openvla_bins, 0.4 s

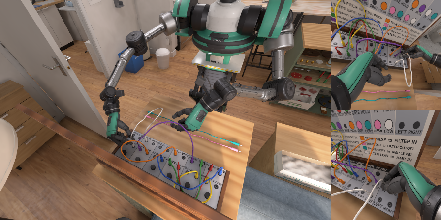R -146 131 628, 66 67 34, -39 70 -60, 0, tips 15 36 125, 16 53 126, 6 43 74, -10 40 66, -21 39 59. L 35 43 601, -67 12 74, 23 -91 35, 7, tips 15 -31 124, 15 -62 125, 7 -44 75, -10 -40 66, -21 -39 59. Base. Camera 635, -8 -67 -73

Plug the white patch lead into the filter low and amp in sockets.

129 135 136 128 128 128 0 129 137 126 129 119 125 129 128 124 128 128 125 129 129 125 128 128 128 128 128 128 20 128 128 128 128 128 128 128 128 128 128 128 128 128 128 128 128 128 128
